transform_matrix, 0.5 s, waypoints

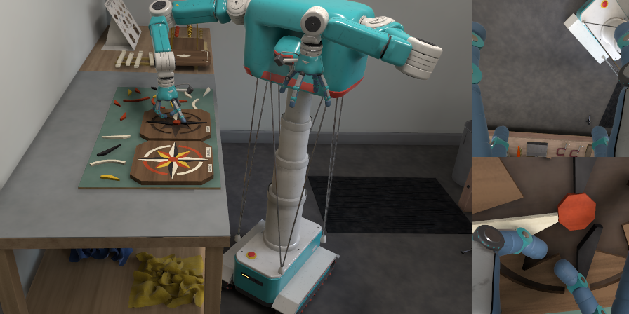R 362 -360 36, 1 7 -100, 98 -20 -1, 14, tips 0 -13 112, 95 0 110, 0 14 112, -91 0 113. L 405 207 293, 0 0 -100, 0 -100 0, 126, tips 0 73 123, 73 0 123, 0 -73 123, -73 0 123. Base. Camera 1548 732 793, -73 -47 -50, -57 82 5
right matrix: 0.197 0.980 0.006 0.362 0.978 -0.197 0.072 -0.360 0.071 -0.008 -0.997 0.036; gripper: 0.014; thumb: 0.000 -0.013 0.112; index: 0.095 0.000 0.110; middle: 0.000 0.014 0.112; ring: -0.091 0.000 0.113
left matrix: 1.000 0.000 -0.002 0.405 0.000 -1.000 0.000 0.207 -0.002 0.000 -1.000 0.293; gripper: 0.126; thumb: 0.000 0.073 0.123; index: 0.073 0.000 0.123; middle: 0.000 -0.073 0.123; ring: -0.073 0.000 0.123
base: 0.000 0.000 0.000

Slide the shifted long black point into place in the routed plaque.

right matrix: -0.364 0.931 -0.025 0.392 0.929 0.365 0.055 -0.359 0.060 -0.003 -0.998 0.037; index: 0.096 0.000 0.109; middle: 0.000 0.014 0.111; ring: -0.094 0.000 0.110
left matrix: 1.000 0.000 -0.001 0.405 0.000 -1.000 0.000 0.207 -0.001 0.000 -1.000 0.293
